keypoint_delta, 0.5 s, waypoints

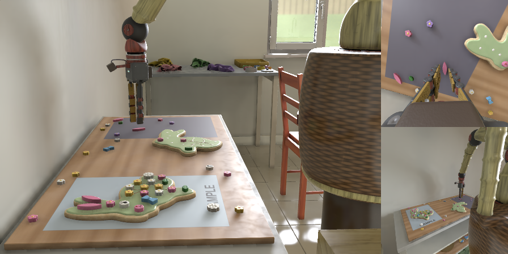R -173 294 1263, -1 100 0, 40 0 -92, 23. Base. Camera 353, 0 25 97, 100 1 0

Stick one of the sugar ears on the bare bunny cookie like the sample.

R501524499507501488495501513 B500500500
